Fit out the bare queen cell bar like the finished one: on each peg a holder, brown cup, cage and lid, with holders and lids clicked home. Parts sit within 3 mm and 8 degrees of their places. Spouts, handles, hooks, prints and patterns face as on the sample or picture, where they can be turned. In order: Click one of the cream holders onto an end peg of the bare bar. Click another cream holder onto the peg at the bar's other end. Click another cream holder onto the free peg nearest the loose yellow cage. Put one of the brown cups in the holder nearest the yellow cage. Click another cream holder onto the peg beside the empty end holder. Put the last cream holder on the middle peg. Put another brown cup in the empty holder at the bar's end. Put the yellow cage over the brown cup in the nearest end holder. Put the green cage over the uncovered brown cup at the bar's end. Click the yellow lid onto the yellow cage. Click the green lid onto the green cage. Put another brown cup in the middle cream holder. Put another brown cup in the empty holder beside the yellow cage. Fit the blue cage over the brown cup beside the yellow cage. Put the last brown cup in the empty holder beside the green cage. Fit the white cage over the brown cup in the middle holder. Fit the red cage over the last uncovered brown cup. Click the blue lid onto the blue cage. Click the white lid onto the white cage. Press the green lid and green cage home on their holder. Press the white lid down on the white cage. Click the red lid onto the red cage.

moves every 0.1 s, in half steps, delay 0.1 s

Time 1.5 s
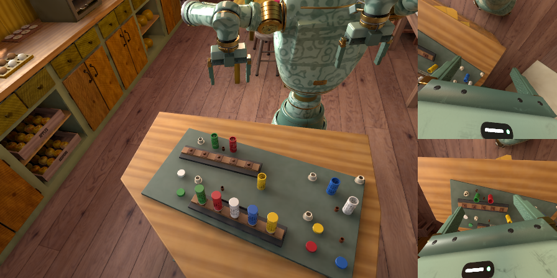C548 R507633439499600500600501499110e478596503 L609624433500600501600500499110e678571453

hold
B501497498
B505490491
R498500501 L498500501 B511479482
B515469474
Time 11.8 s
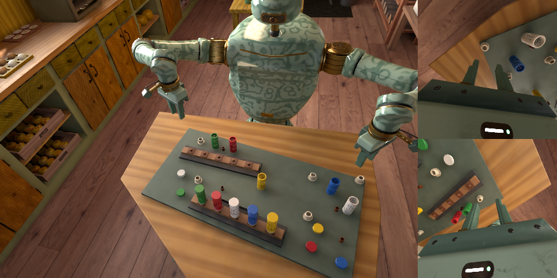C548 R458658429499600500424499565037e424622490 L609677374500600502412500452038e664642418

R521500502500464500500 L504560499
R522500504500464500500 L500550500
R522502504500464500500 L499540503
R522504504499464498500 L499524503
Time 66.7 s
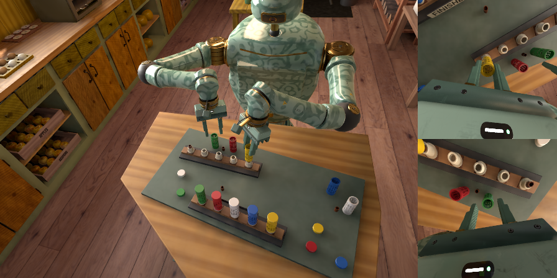C548 R488681422502598482401499484044e429637473 L519674393485599493455500589027e594648400

R501524502 L503516501
R501522502 L500516500
R500516500 L498516501
R500512500 L500522500
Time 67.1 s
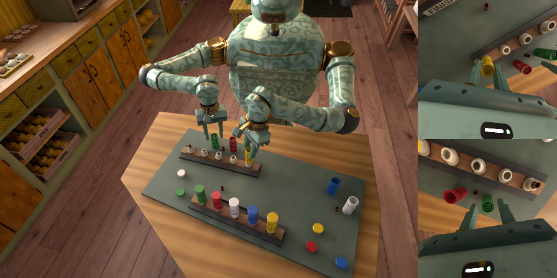C548 R488686423502598482401499484044e428641473 L519678393485599493455500589027e594651401

L500524500
L501522502
L501516502
L500510500
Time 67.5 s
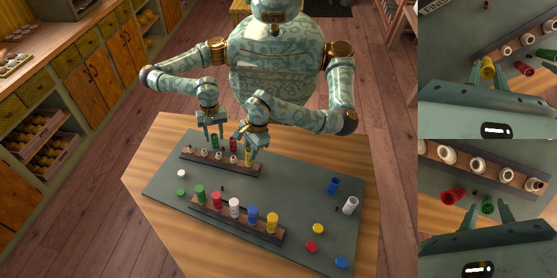C548 R488688422502598482401499484044e428642473 L519681393485599492455500589027e594654401

hold
hold
R500500500500500500481 L500502500
L501500502500500500515
hold
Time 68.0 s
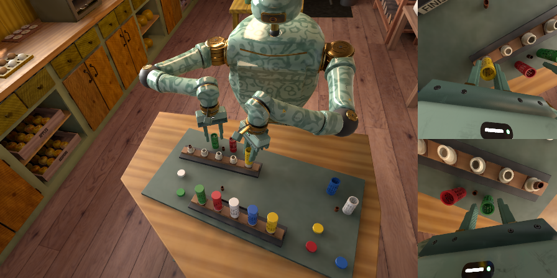C548 R488688422502598482401499484044e428642473 L519681393485599493455500589027e594654401

hold
hold
R501494502 L502494499
R501474502 L503472497
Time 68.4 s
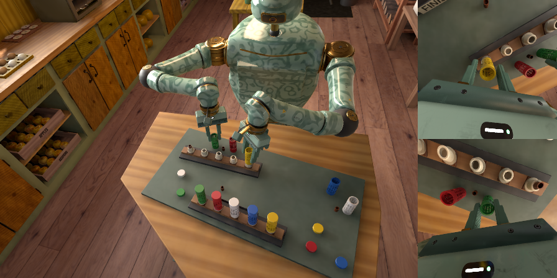C548 R488688422502598482401499484027e428642473 L519682393485599493455500589042e594654401

R501452502 L506448494498496501500
R498440501 L516434483499490503500
R495438497 L529436464499484503503
R481442491500502500500 L544454440497476503500
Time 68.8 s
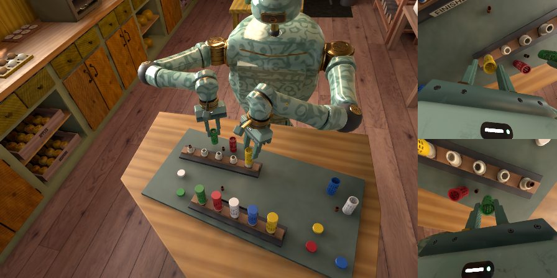C548 R487678423502598482401499484027e429635474 L521671390484598491451500587043e597644399

R462450487 L557478426497468505500
R439464479500504500500 L562506418495464506500e548518493
R425476473 L564524415495462506500e545532496
R422492472500504500500 L565534413495462504500e544536499
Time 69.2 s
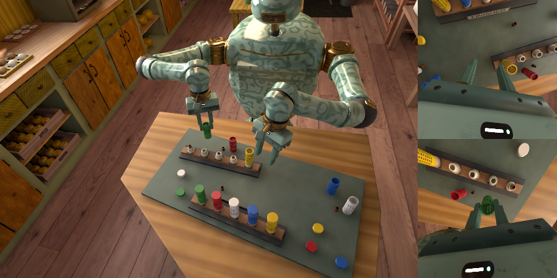C548 R478668419502598482401499486027e426632478 L533668374484597485432500573045e607646398

R432504477 L568536414495462504500
R451512484 L568540414493462504500
R470516491501502502500 L568538414493462504500
R486512496 L568538414492462502500
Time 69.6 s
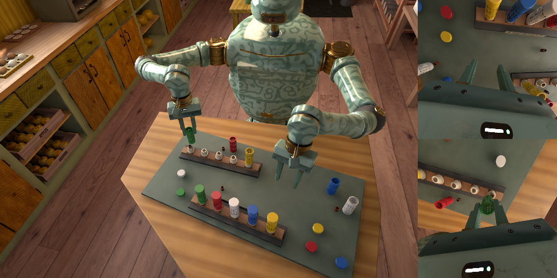C548 R465670414502598483401499487027e425635481 L547676355486596477414500551045e615653399

L566540415492462502500
L560544423492466502500
L553548433494472500500
L538546453494480500500
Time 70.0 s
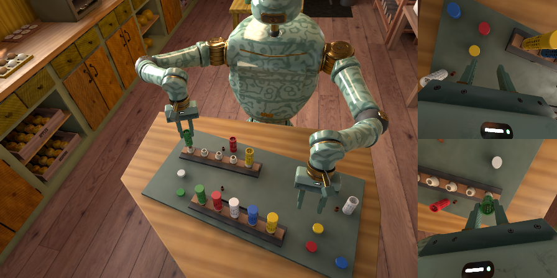C548 R464671414501599483401499488027e425636481 L561686338491595470404500527045e617657399

L521536473496488501500
L509520489498494501500
hold
hold
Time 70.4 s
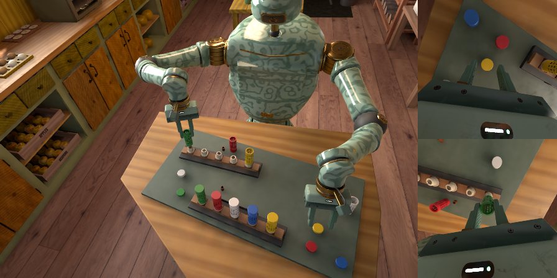C548 R464671414501598483401499488027e425636481 L565692332494594468402500519045e617659400

hold
hold
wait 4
R500508500 L499506503
R500518500 L498514501
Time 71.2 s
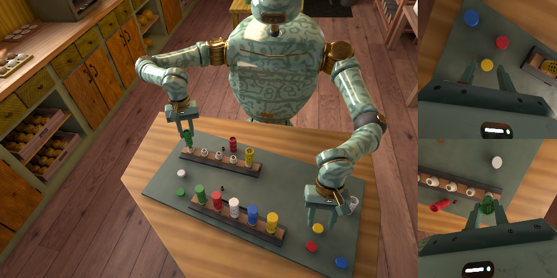C548 R464671414501598483401499488027e425636481 L565693332494594467402500519045e617660400

R500522500 L498520501
R500520500 L501522502
R501518502 L503518501
R501516502 L500510500
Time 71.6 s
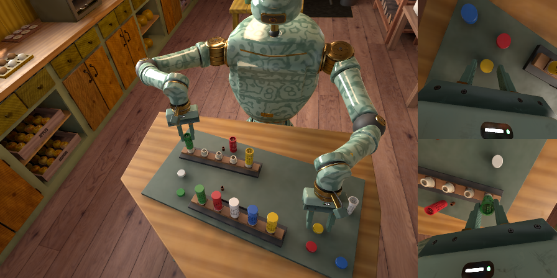C548 R464676414501599483401499488027e424639482 L565697332494594467402500519045e617662401

R501516502 L501504502
R501520502
R500526500 L500500500
R500526500
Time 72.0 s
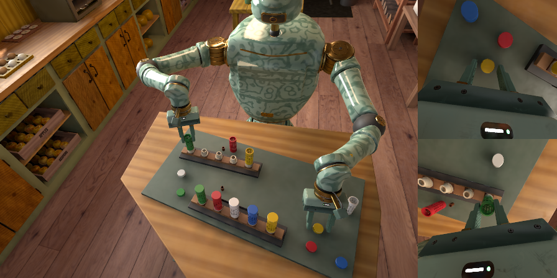C548 R464678414501598482401498488028e424640482 L565698333494594467402500519045e618662401

hold
R501510502500500500500
hold
hold
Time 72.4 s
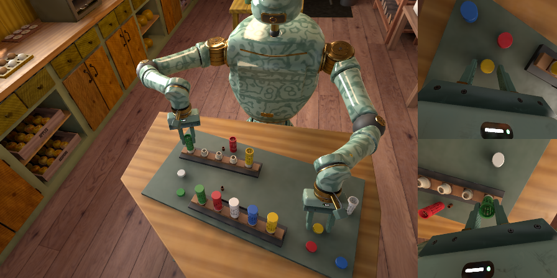C548 R464680414501598482401499489027e424641482 L565698333494594467402500519045e617662401

R501504502 L500500500500500500478
R501502502502500499515
R501500502
hold
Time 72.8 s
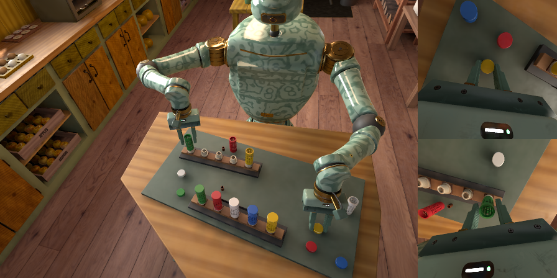C548 R464680414501598482401499489042e424641482 L564698332494594467402500519028e617662401

hold
R500494500 L499494503500500500494
R499472498 L495476510
R500452494498502501500 L486456521500502500500
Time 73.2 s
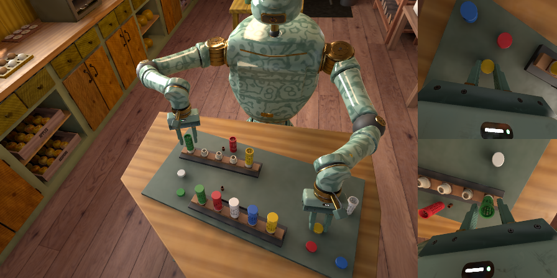C548 R463678413501598483401499489042e424640482 L564696333494594467402500520028e617661400

R498450480498508501500 L473442540
R492464461500514500503 L459438557500504500500
R489488438500520500500e522484457 L448442569500506500500
R486508423500524500500 L442446577502508499500
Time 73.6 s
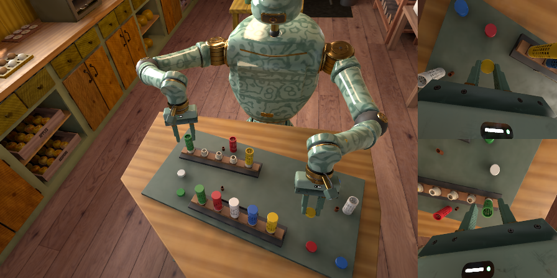C548 R462670407500598482400499496045e426636478 L558685342493594467402500522028e617658400

R486526414500526500500 L439450582502508499500
R483538411500528500500 L439452582502506499500
R484548409498530501500 L438458582500506500500
R485552410499528503500 L438462584500506500500
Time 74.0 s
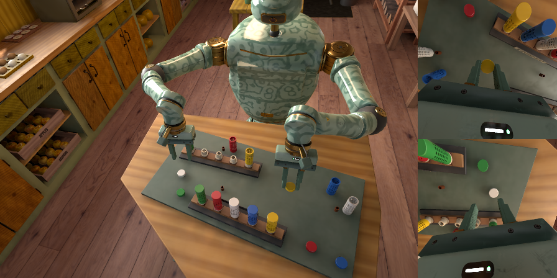C548 R459676389497599484401500516045e434637465 L545675359492594467404501526028e614651398

R485554419499526503500 L438468584502508499500
R487552431498522501500 L438472584503508501500
R491546450496516501500 L436480585503508501500
R495536470496510501500 L438488584502506499500
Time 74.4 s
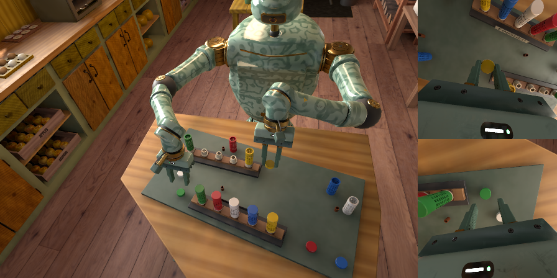C548 R456688373494599485405499533045e445642453 L532669376490594468405500532028e606643398

R498520486 L446498575500506500500
L455508564e456498507
R500500500 L468514546501504502500
L479516527
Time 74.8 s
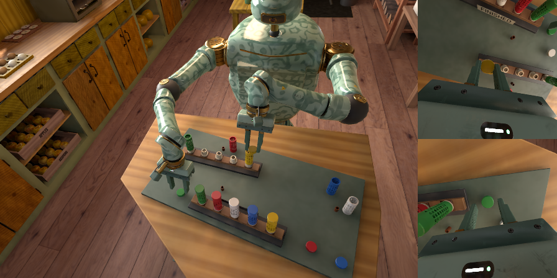C548 R456691370493599484406499535045e449644450 L521669391489594468406501535028e596639399

L492510513
hold
hold
hold
R500508500 L500510500
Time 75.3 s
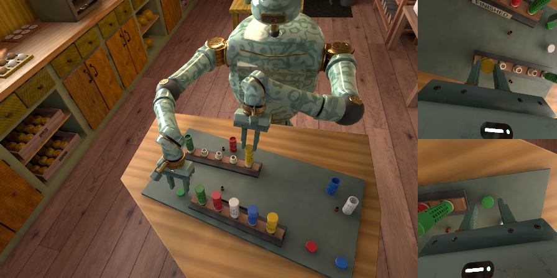C548 R456692370493598484406499535045e448644450 L519671393488594468407500536028e594640400

R500516500 L499518498
R500522500 L501522497501500497500
R500524500 L503528495
R499518498 L503532495
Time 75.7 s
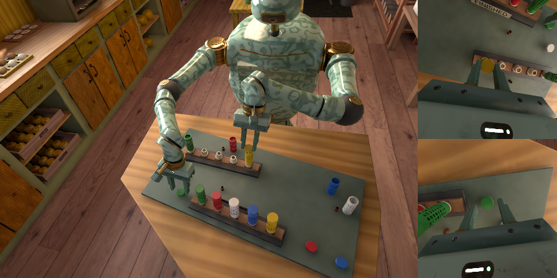C548 R455695370493598484406499535045e448647450 L519672393487594468407500536028e594642400

R500510500 L503534495
R502506499 L503538495
L503544495
L503542495
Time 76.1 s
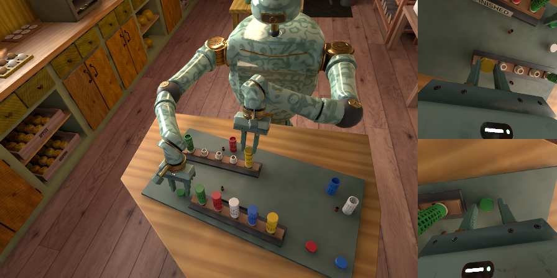C548 R456697371493598484406499535045e448648450 L519675393487594468407499536029e594645400

L499528498
L499514498
L500504500
L500502500
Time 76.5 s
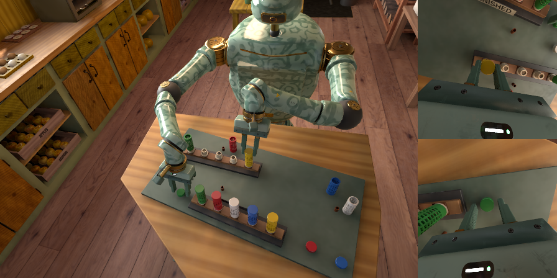C548 R456697370493598484406499535045e448648450 L519677393488594468407501536028e594645400

hold
hold
hold
L499496503
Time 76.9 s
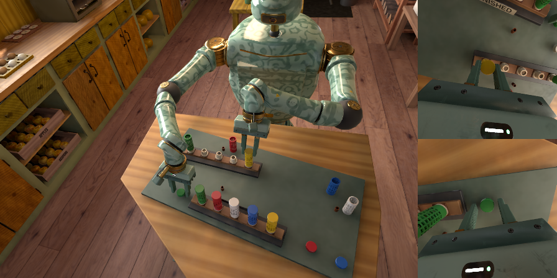C548 R456697370493598484406499535045e448648450 L519677393489594468407501536028e594645400

L499492504
hold
hold
hold
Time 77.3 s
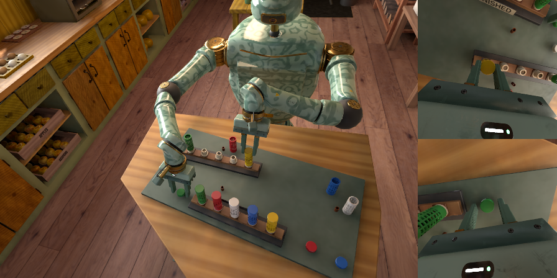C548 R456697370493598484406499535045e448648450 L519676393489594469407501536028e594644400

L501504502
L501510502500500500514
hold
hold
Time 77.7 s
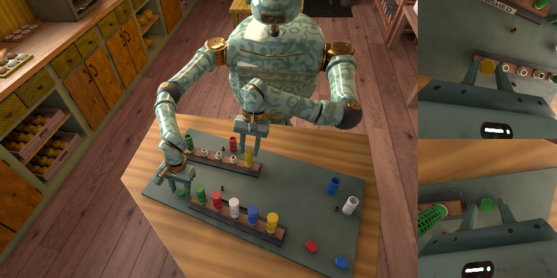C548 R456697370493598484406499535045e448648450 L519678393489594468407501536042e594645400

hold
L501496502
L501476502
L500458500
L498460494
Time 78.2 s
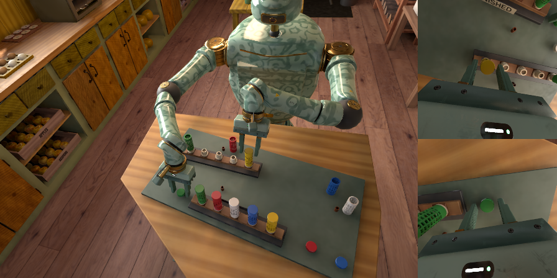C548 R456698370493598484406499535045e448648450 L519676393489594469407501536042e594643400

L496476489
L497490490
hold
hold
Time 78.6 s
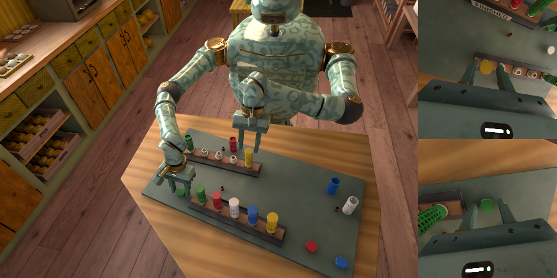C548 R456698370493598484406499535045e448648450 L518670391489594469407501536042e593639400

L501498502500500500464
hold
hold
hold
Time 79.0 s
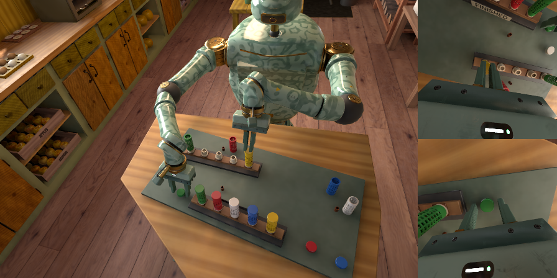C548 R456698370493598484406499535045e448648450 L518670391489594469407501536002e593639400

L501500502
L501506502
L501514502
L502518499e500522500
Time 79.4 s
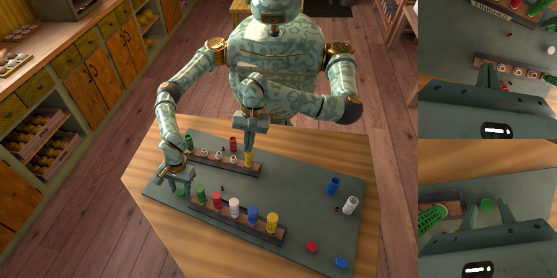C548 R456697370493598484406499535045e448648450 L518672391489594469407501536002e593640400

L502520499
L499524498
L499530498
L499534498
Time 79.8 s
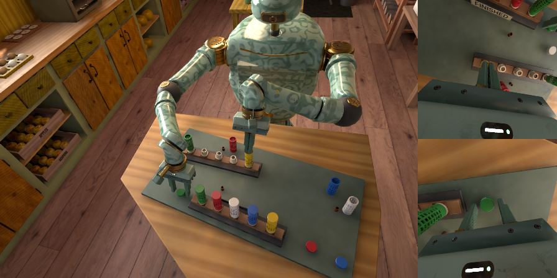C548 R456697371493598484406499535045e448648450 L518673391488594468407500536002e593642400

hold
L501520497
L501506497
L499504498
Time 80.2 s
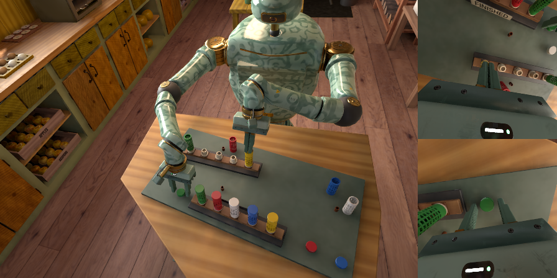C548 R456698370493598484406499535045e448648450 L518672391489594468407501536002e593642400

L500504500
hold
hold
L500498500
L502494499500500500540
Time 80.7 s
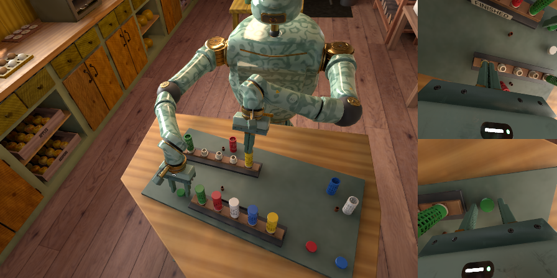C548 R456697370493598484406499535045e448648450 L518672391489594469407501536002e593641400

L500492500
hold
L501498502
L501502502
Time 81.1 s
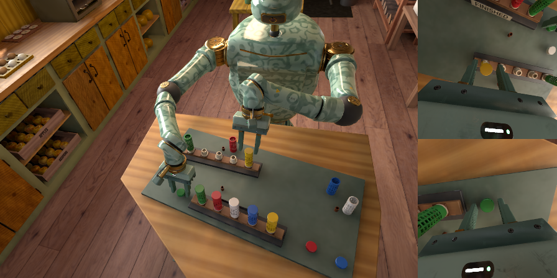C548 R456697370493598484406499535045e448648450 L518671391489594469407501536042e593641400

L504510507
L507516515
L505516511
L502512506
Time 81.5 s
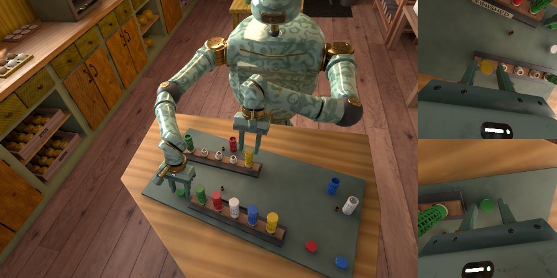C548 R456697370493598484406499535045e448648450 L519673393489594469407501536042e594642400

hold
L500502500
L500500500500500500479
hold
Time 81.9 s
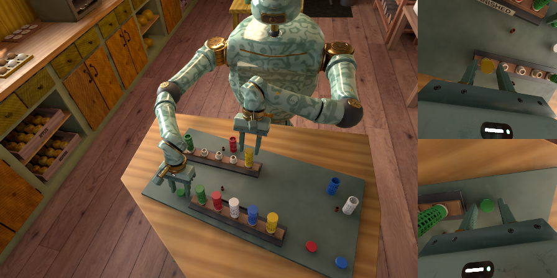C548 R456697370493598484406499535045e448648450 L519675393489594469407501536042e594643400

hold
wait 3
L501496502500500500490
L501492502
hold
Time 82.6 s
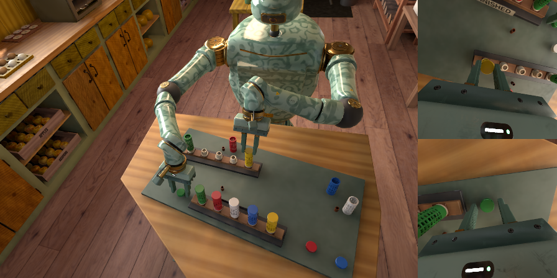C548 R456698370493598484406499535045e448648450 L519675393489594469407501536028e594642400

hold
hold
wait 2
R500498500500500500476 L501504502
L501508502500500500515
